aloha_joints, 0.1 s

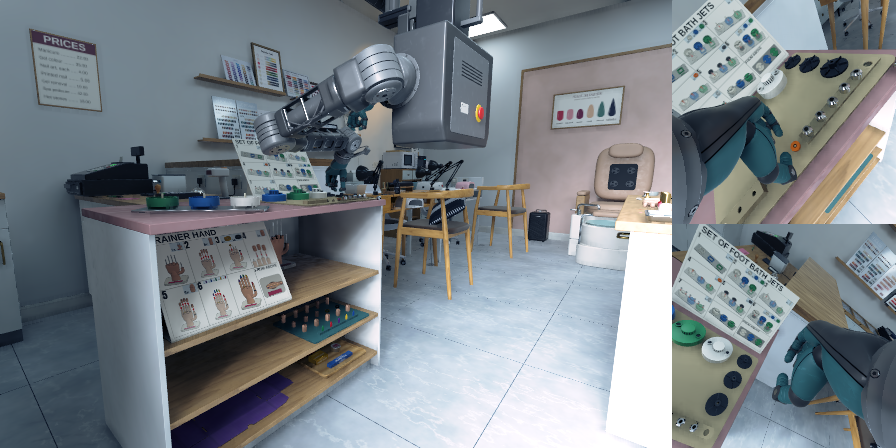R joints 97 70 -74 110 76 -82 40, 544 -333 1102, 1 0 -100, 100 -1 1, 11, tips 17 29 107, 17 65 108, 7 44 74, -10 40 66. L joints 68 17 -87 110 34 -82 73, 449 -86 839, 0 1 -100, -94 34 0, 17, tips 16 -25 106, 17 -69 108, 7 -43 74, -10 -40 66. Torso joints 270. Base. Camera -438 948 916, 65 -75 -15, -76 -65 0
[1.187, 0.301, -1.523, 1.916, 0.589, -1.432, 1.270, 0.17, 0.016, -0.025, 0.106, 0.017, -0.069, 0.108, 0.007, -0.043, 0.074, -0.010, -0.040, 0.066, 1.701, 1.227, -1.297, 1.922, 1.330, -1.428, 0.695, 0.11, 0.017, 0.029, 0.107, 0.017, 0.065, 0.108, 0.007, 0.044, 0.074, -0.010, 0.040, 0.066, 0.270, 0.000, 0.000, 0.000]

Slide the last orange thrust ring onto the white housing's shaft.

[1.171, 0.289, -1.545, 1.898, 0.561, -1.412, 1.285, 0.18, 0.016, -0.024, 0.106, 0.018, -0.069, 0.108, 0.007, -0.043, 0.073, -0.010, -0.040, 0.065, 1.701, 1.227, -1.296, 1.922, 1.330, -1.428, 0.695, 0.11, 0.017, 0.028, 0.107, 0.018, 0.065, 0.108, 0.007, 0.044, 0.073, -0.010, 0.040, 0.065, 0.269, 0.000, 0.000, 0.000]
